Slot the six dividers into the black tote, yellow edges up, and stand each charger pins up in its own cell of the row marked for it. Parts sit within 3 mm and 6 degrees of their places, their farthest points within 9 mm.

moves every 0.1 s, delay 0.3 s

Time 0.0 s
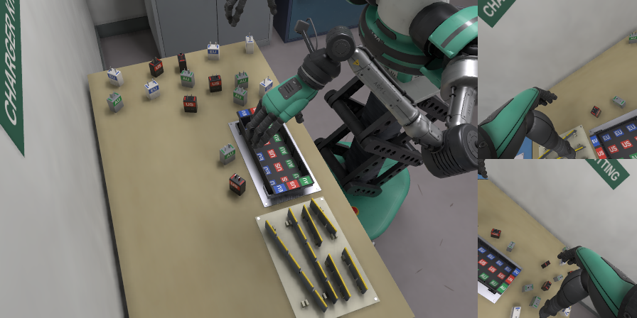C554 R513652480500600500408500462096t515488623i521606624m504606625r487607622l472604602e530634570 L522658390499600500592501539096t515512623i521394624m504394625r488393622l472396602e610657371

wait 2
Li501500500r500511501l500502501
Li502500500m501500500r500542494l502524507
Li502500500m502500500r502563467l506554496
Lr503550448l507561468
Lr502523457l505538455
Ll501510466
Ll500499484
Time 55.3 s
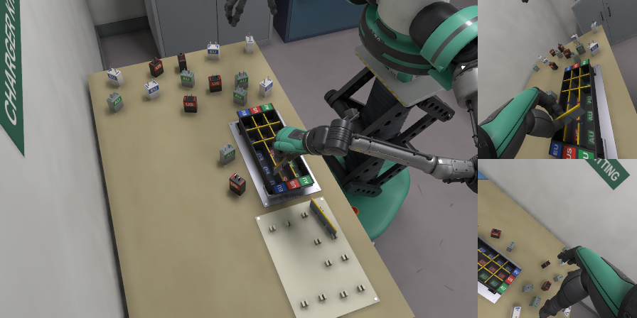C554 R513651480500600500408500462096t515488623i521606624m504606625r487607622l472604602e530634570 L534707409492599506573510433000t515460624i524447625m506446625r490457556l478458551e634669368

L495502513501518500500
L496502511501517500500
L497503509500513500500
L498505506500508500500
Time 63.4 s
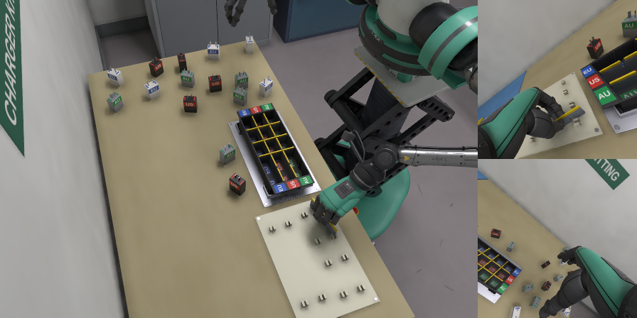C554 R513651480500600500408500462096t515488623i521606624m504606625r487607622l472604602e530634570 L556724373492600496587509548001t515462625i523446625m506446626r490460566l479461559e662652369

L500496500t502479492i498507496m499510495l501500497
L500493500r500500497
L500491500t502482493i498508497r500500497l501499497
L500489500
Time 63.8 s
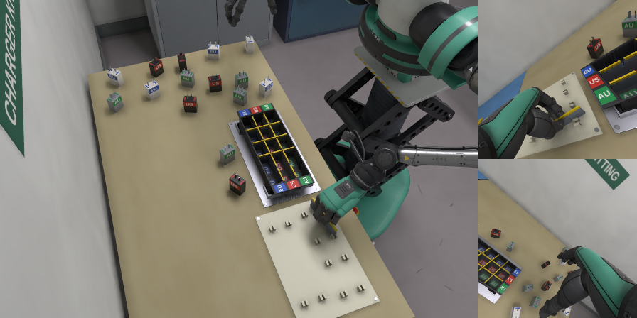C554 R513651480500600500408500462096t515488623i521606624m504606625r487607622l472604602e530634570 L556724373492600496587509548000t515461624i523447625m506446625r490460565l479461559e662652370

L500488500r500500497l500500498
L500488500r500499497l500500498
L500489500
L500493500r500499497l500499498
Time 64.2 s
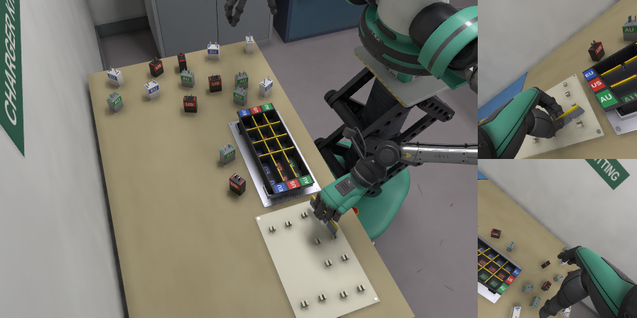C554 R513651480500600500408500462096t515488623i521606624m504606625r487607622l472604602e530634570 L556720373492600496587509548000t515459624i523446625m506447625r490460561l479460555e663651370

hold
hold
L500495501500508500500t501483493r500499499l500499499
L499489502500516500500t501485494m500509496
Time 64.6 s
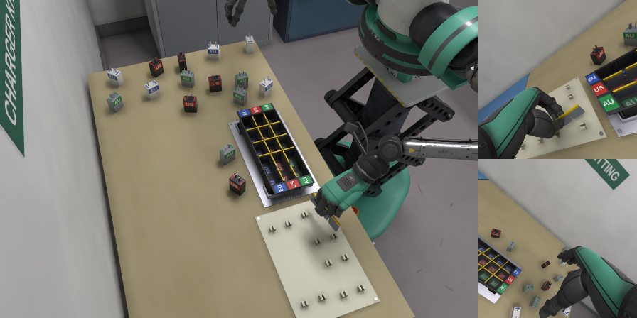C554 R513651480500600500408500462096t515488623i521606624m504606625r487607622l472604602e530634570 L556716373492600496587509548000t515459624i523446625m506447625r490459558l479460553e664649370

L497486504500519500500i499507497l500499499
L495486508500519500500t501486495m499508496r499499499
L493488511500519500500
L490490515500519500500t501487495i498506498
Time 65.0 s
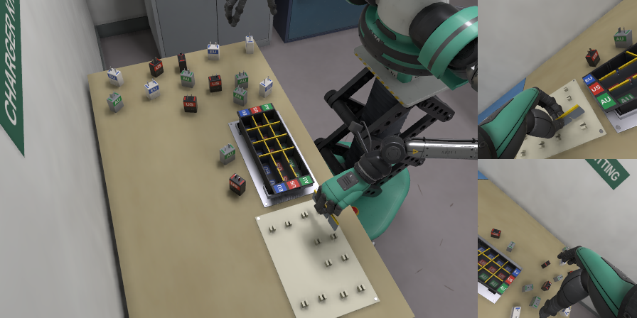C554 R513652480500600500408500462096t515488623i521606624m504606625r487607622l472604602e530634570 L556714373491600496591509541000t515459624i523446625m506447625r490458557l478459551e665647371

L489493518500519500500
L488496518500519500500
L488498518500520500500
L488499519500520500500
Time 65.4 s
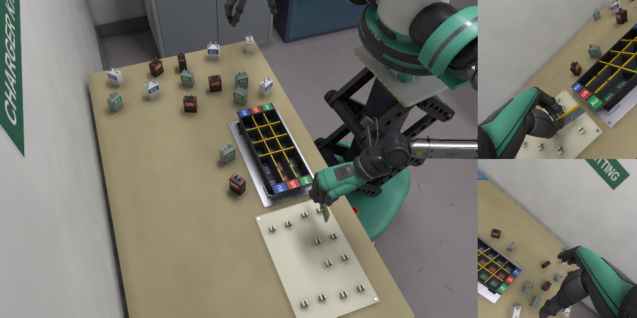C554 R513651480500600500408500462096t515488623i521606624m504606625r487607622l472604602e530634570 L554709377491600498599509513000t515460624i524447625m506447625r490457556l478458551e664648370

L488500519500519500500
L489501519500519500500
L489501519500519500500e480514497
L488501519500519501500t500488496m500507497
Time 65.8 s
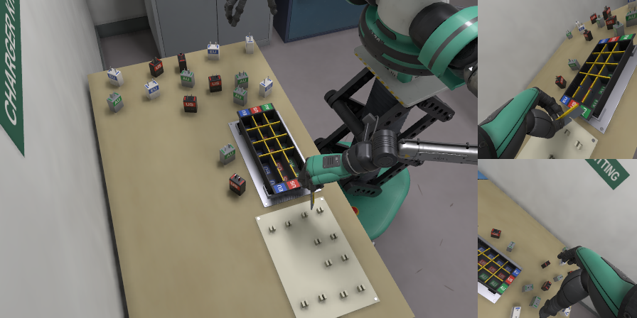C554 R513651480500600500408500462096t515488623i521606624m504606625r487607622l472604602e530634570 L548707386491600501598509481000t515460624i523446625m506447625r489457556l478458551e659654368

L488501519500519501500
L489503518500519500500
L489502516500518500500
L490501515500518500500
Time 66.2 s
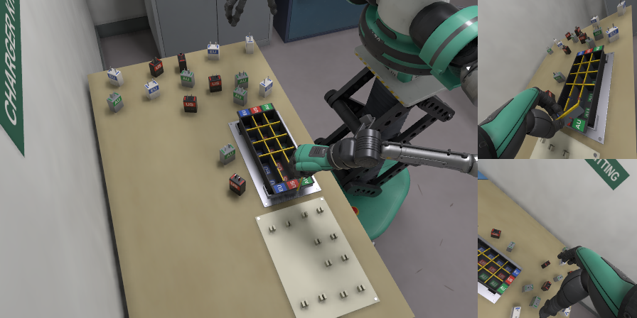C554 R513651480500600499408500462096t515488623i521606624m504606625r487607622l472604602e530634570 L543708395492600503588509454000t515460624i523446625m506447625r489457556l478458551e650661367

L492500514500519500500
L493501512500519500500
L493501510500519500500
L494500509500519500500
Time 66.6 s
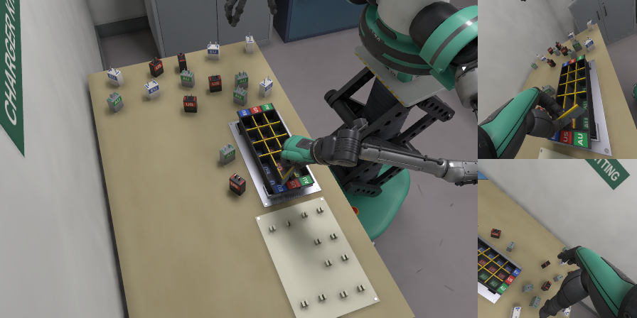C554 R513652480500600500408500462096t515488623i521606624m504606625r487607622l472604602e530634570 L538709402493600506572509431000t515460624i523446625m506447625r489457556l478458551e640668368

L495500508500519500500
L495500507500518500500
L496501506500514500500
L497500506500509500500
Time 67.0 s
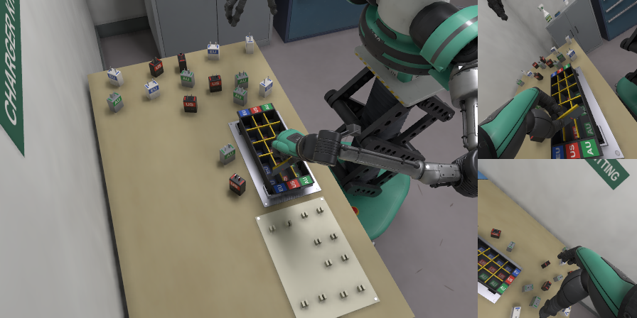C554 R513651480500600500408500462096t515488623i521606624m504606625r487607622l472604602e530634570 L536709407495600507549509413000t515460624i523446625m506447625r489457556l478458551e629673370

hold
L500500501499501500500
hold
L500500500500500500500
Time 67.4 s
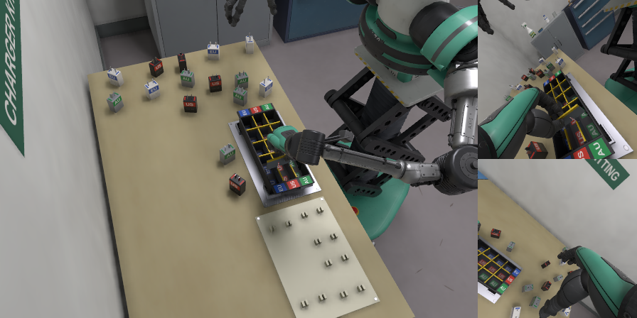C554 R513652480500600500408500462096t515488623i521606624m504606625r487607622l472604602e530634570 L534710410496600508529509405000t515460624i523446625m506447625r489457556l478458551e621675372

hold
L500504501501501499500
L500507501501502499500
L500509501
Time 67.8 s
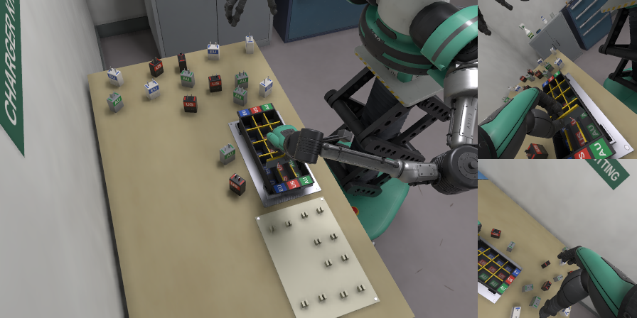C554 R513651480500600500408500462096t515488623i521606624m504606625r487607622l472604602e530634570 L534710410497600508528508404000t515460624i523446625m506447625r489457556l478458551e620675372

L501509500500501500500
L501511500
L500511500e501500499
L500509500
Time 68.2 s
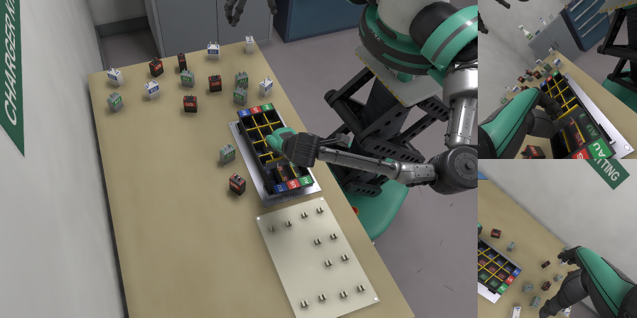C554 R513651480500600500408500462096t515488623i521606624m504606625r487607622l472604602e530634570 L534713410498600509527509404000t515460624i523446625m506447625r489457556l478458551e620676373

hold
hold
hold
L501508500t500483493i499508496m499509495
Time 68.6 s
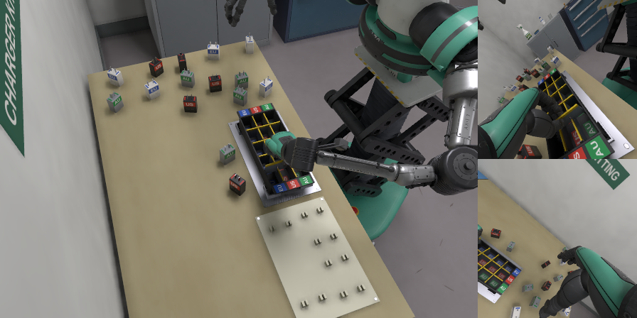C554 R513652480500600500408500462096t515488623i521606624m504606625r487607622l472604602e530634570 L533716410498600509526509404000t515460624i523447625m506447625r489457556l478458551e620677373

L501515500t501482493
L501517501
L501515501i498508497
L501513500
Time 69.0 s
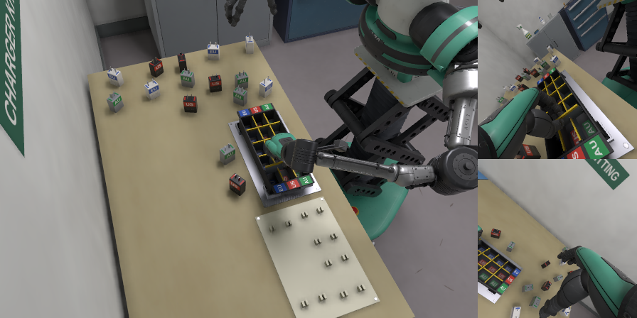C554 R513651480500600499408500462096t515488623i521606624m504606625r487607622l472604602e530634570 L534718410498600509526509404000t514460624i523447625m506448625r489457556l478458551e620677373

L501511500t501487495i499506498m500507496
Lt500495499i500502499m500502499
L501506500t500501500i500499500m500499500
L501504500t500501500
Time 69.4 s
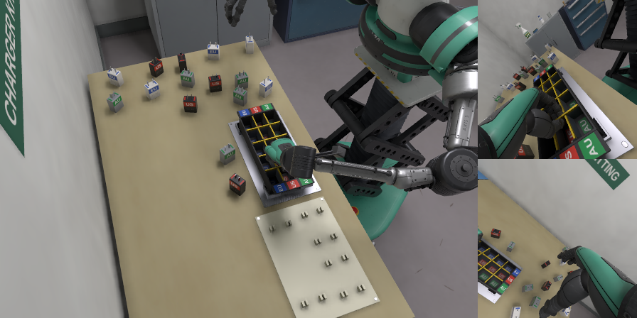C554 R513651480500600500408500462096t515488623i521606624m504606625r487607622l472604602e530634570 L534723410497600509526509404000t515460624i523447625m506448625r489457556l478458551e620679374

L501500500t500501499i500498500m500498500
Lt500502500i501497500m500498500
L501499501t500505500i501493500m500493500r500501501l500501501
L501499501i501492500r500501502
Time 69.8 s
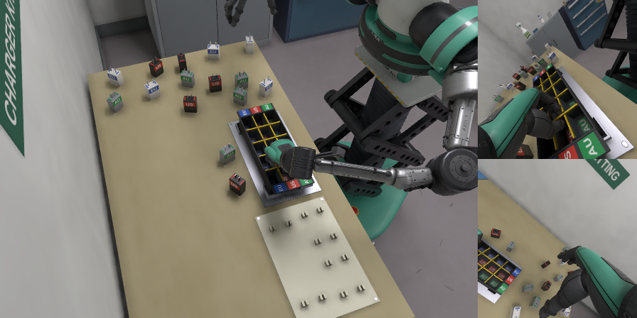C554 R513652480500600500408500462096t515488623i521606624m504606625r487607622l472604602e530634570 L533724410498600509526509404001t515462624i523446625m506446625r489457556l478458551e620679374

Li500490501r500502506l501502505
Li500491502r500501504l501501504
Rr500499500 Li500493502l501501506
Ri501500500m501500500r500480501l501492504 Li501495501r500500502
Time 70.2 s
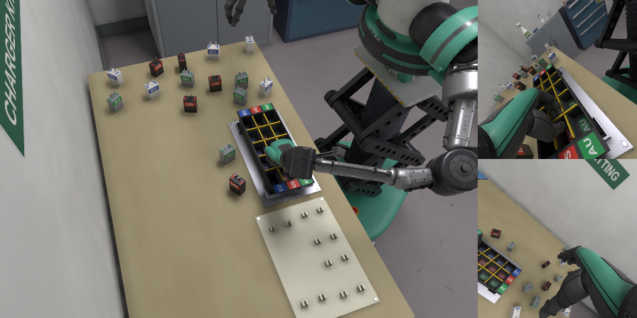C554 R513651480500600500408500462096t515488623i521606624m504606625r487607622l472604602e530634570 L534724410498600509527509404011t515466624i523441624m506440625r490458557l478459552e620679374

Ri502500500m502500500r501448487l503463506 Li501497501l501501503
Ri502500500r502438457l507439486 Lr500500502l500500502
Rr502459447l506447460 Li501498501r500500502
Rr502487461l504474456 Lr500500502
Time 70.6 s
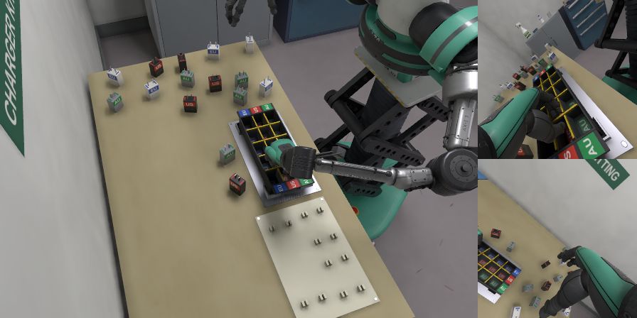C554 R513651480500600500408500462096t515488623i522605624m505606625r487593623l472599605e530634570 L534724410498600509526509404015t515467624i523435625m506439625r490459562l479461558e620679374

Rr501499488l500497474 Li501499500r500500502
Rr500500498l500500492 Li501500500r500500502
R500502500t500502501i500494501m500497500r500500497l501501495 L501497501i501500500
R499511501500497500500t500508501i500489501m500492500 L501486501i501500500
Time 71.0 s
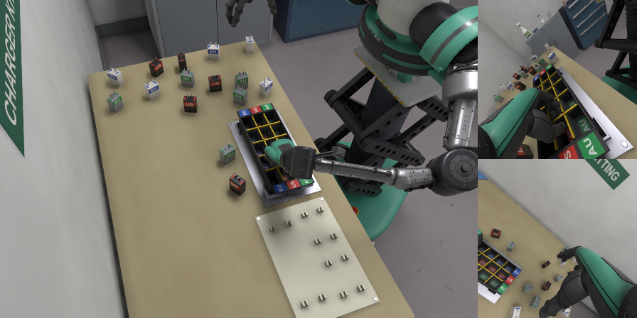C554 R513651480500600500408500462096t515488623i523606624m506606625r490540569l479538567e530634570 L534724410498600509527509404015t515467624i523435626m506439625r490459564l478461560e620679374

R497522502500494500500t500511501i501486501m500488500 L502474499500499500500i501500500
R496530504500492500500t500512501i501488500m500488500l500500499 L511468490499493500500i501501500
R496533504499492500500t500512500i500489500m500488500 L521469479499487500500i500502500
R496534503499492500500t500512500i500489500m500488500 L527473473499484500500i499503500
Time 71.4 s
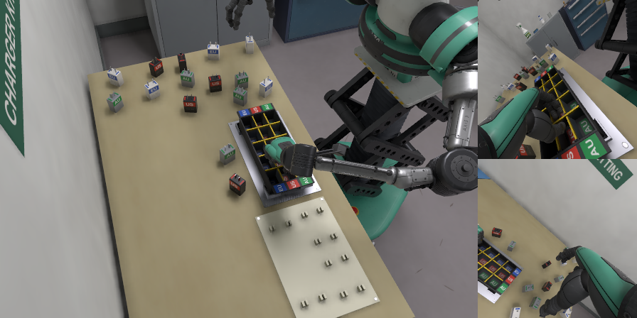C554 R512655480500600500409500459091t515493624i523596626m506601625r490540566l479539560e530635571 L534720410498600509527509404015t515467624i524436626m506439625r490459566l478461560e620679373

R496534502500493501500t500512500i500488500m501488500 L528475472500483500500
R495534502500493501500t500512500i500489500m501488500 L528476472500483499500
R494533503499492500500t500511500i500495500m500490500e508511514 L529477471499484499500
R495534503499492500500t500503500i500497500m500495500e508510513 L529478471499484499500
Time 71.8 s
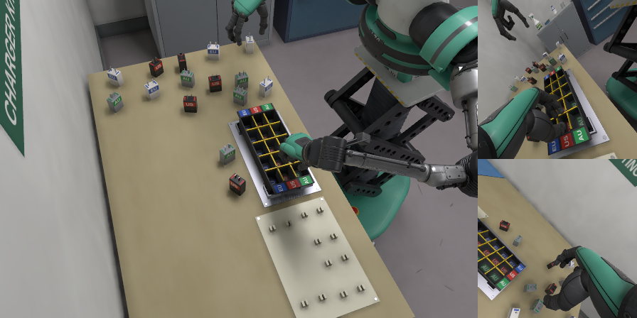C554 R510669481500600499414500448060t515508624i524582626m506585625r490540566l479539560e532643577 L543707401496600506545508411014t515467624i524438626m506439625r490459566l478461560e632672369

R495533503499493500500t500502500m500497500 L529477471500483499500
R495534503500493500500t500502500i500497500 L529478471500483499500
R495533503500493501500t501512498i499493499m500494499r500500498l500500498 L528477471499483499500
R495534503499493500500t500502500i500499500m500499500r499500500l500499500 L527479472499484499500
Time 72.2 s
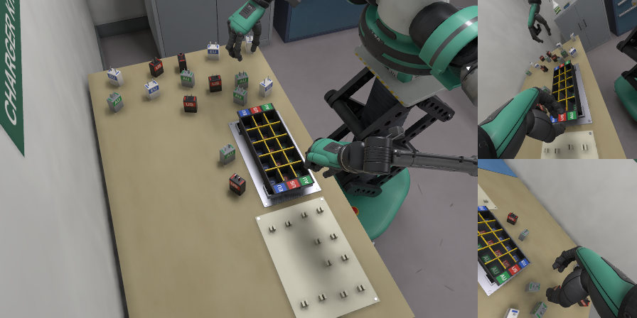C554 R507684482500600499421499439041t515518625i524574626m506574625r490540566l479539560e535648583 L555698389495600505566507425014t515467624i524439626m506439625r490459566l478461560e652659367

R494533503499492500500i500502500m500501500r500500501 L526480474499485499500e528474516
R495530503500492500500r500500501l500500501 L522483478500488499500
R496526502500493501500 L517487483500491500500
R496522501499495501500 L510493490
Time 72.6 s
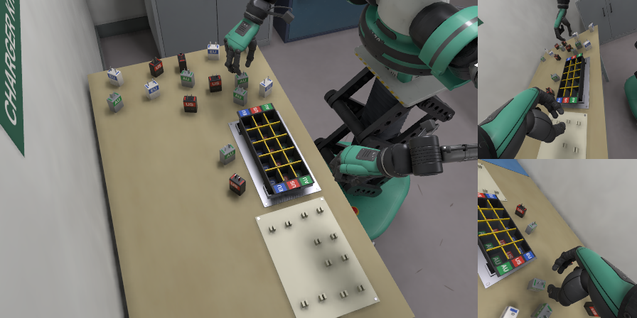C554 R505697483500600498427499432029t516525624i523569625m506570625r490540565l479539559e537653586 L566689377495600503581505441014t515467624i524439626m506439625r490459566l478461560e668643372

R497518501499497500500
R499510501
R499503500500499500500
R500500500
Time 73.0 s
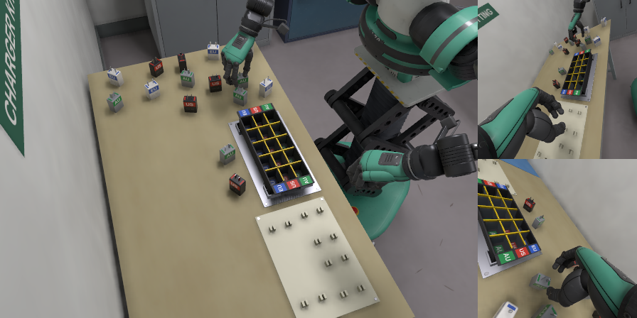C554 R503710484499600498435498424037t515521625i524572625m507573625r490540566l478539560e539657587 L573683370495600502588505453014t515467624i524439626m506439625r490459566l478461560e676637377

L500500500
hold
hold
R503506497500499500500
R505513495500498501500
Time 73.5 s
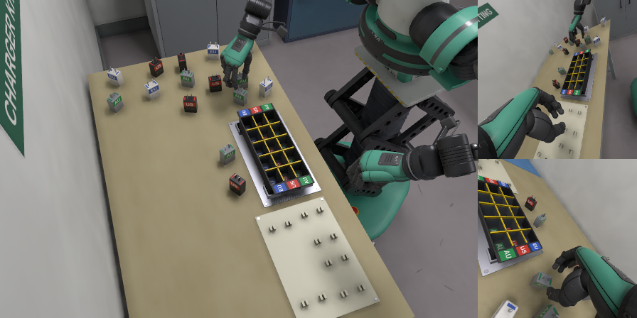C554 R503712484500600498436498423037t515521625i524572625m507573625r490540566l478539560e539658587 L573684370495600502588505453014t515467624i524439626m506439625r490459566l478461560e675637377

R503517496e497502496
R501516498t500504500i500497500m500497500
R500512500t500506500i500495500m500495500
R501508500t500506500i500495500m500495500
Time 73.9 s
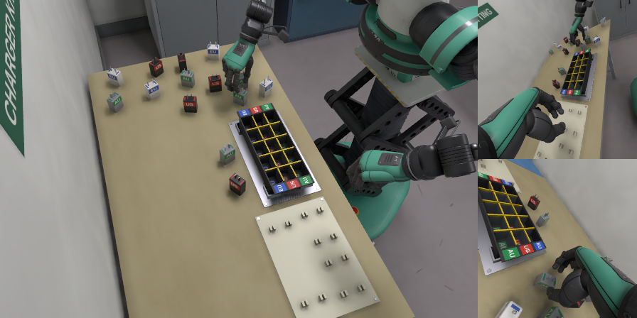C554 R504716483499600498437498422037t515521625i524572625m507573625r490540566l478539560e538659587 L573684370495600502588505453014t515467624i524439626m506439625r490459566l478461560e675637377

R500503500t500505500i500495500m500495500
Rt500505500i500495500m500495500
Rt499500500i500495500m500499500
Rt500502499i500499499m500499499
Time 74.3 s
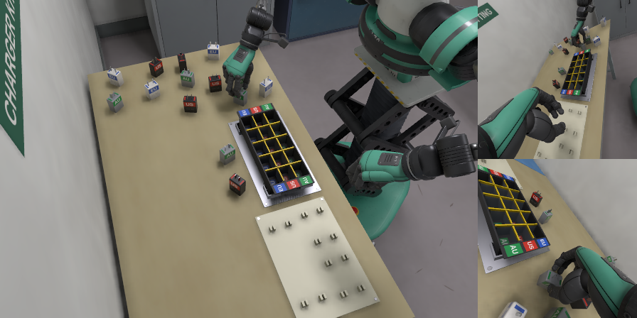C554 R504720483499600498437498422027t515526625i524568625m507569625r490540566l478539560e538660586 L573684370495600502588505453014t515467624i524439626m506439625r490459566l478461560e675637377

Rt500507498i500498499m500497499r500500499l501500499
Rt501513497i499497499m500495499r500500497l501500497
Rt501513497i499495499m499494498
Ri499494499r500500497l501500497
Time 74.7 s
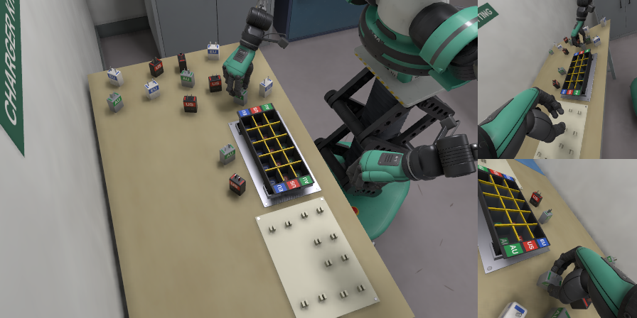C554 R504720482499600498437497422024t515527625i524565625m507566625r490540566l478539560e538660586 L573684370495600502588505453014t515467624i524439626m506439625r490459566l478461560e675637377

R500498500i499493498r500500497l501500497
R501489500500502500500m500494498
R502477498500505500500r500500497l500500498
R508469491500511500500l500500498
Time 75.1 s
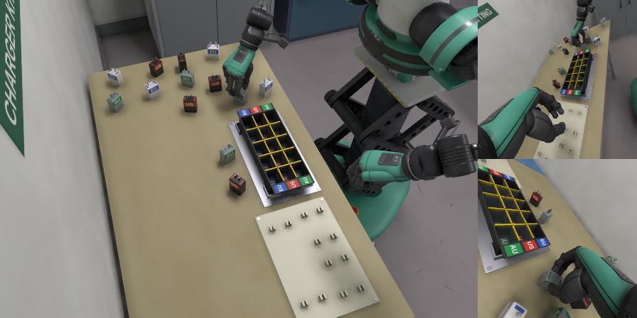C554 R504720483499600498437498422022t515529624i524565626m506566625r490540562l479539556e538660586 L573684370495600502588505453014t515467624i524439626m506439625r490459566l478461560e675637377

R515466483500515500500r500501497l500500498
R523471474501517500500
R529479467501518500500e475498456
R531486464500518500500r499501499l500501499e475498447
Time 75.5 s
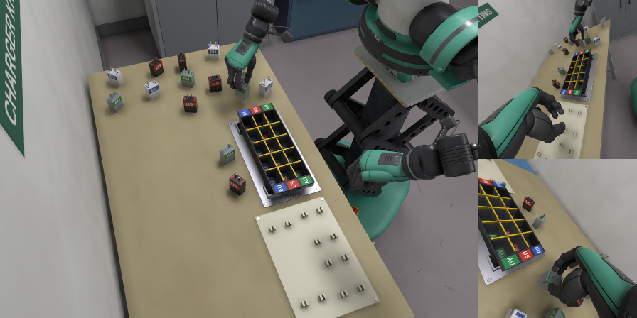C554 R506710480499600498429497430022t515529624i523565625m506566625r490540559l479539553e537658585 L573684370495600502588505453014t515467624i524439626m506439625r490459566l478461560e675637377

R531492465500518500500e478499443
R527497470500518500500
R521500476500517500500i500494499r500501499l500501499
R515504483501513500500
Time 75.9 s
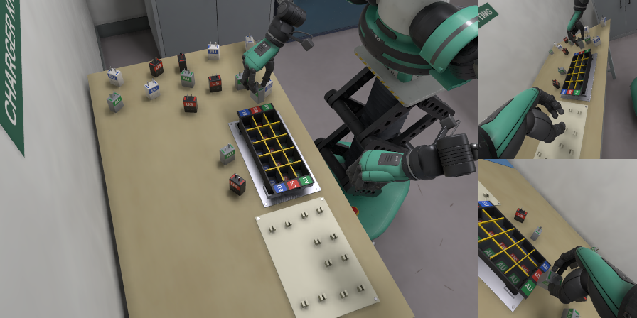C554 R518702466498600498413497451022t515529624i523565625m506566625r490541557l479540552e527657568 L573684370495600502588505453014t515467624i524439626m506439625r490459566l478461560e675637377

R511507489501508500500
R506505495500504500500
Ri499494498r500501499l500501500
hold
